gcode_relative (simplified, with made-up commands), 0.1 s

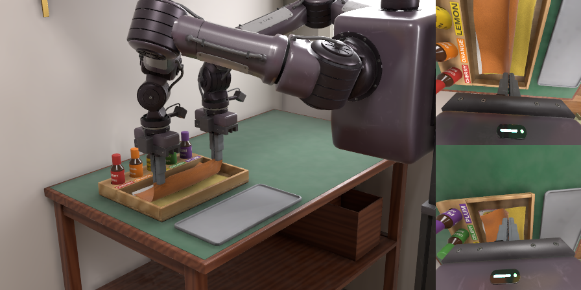R 518 29 76, 0 0 -100, -100 2 0, 2. L 520 233 76, 0 0 -100, -100 2 0, 2. Base. Camera -445 1079 598, 64 -70 -33, -74 -67 -3

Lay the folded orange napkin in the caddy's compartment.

T1 G91 G1 X-4.7 Y0.0 Z-4.5 A0.0 B0.0 C0.0 S0.0
T2 G91 G1 X-3.8 Y0.0 Z-4.1 A0.0 B0.0 C0.0 S0.0
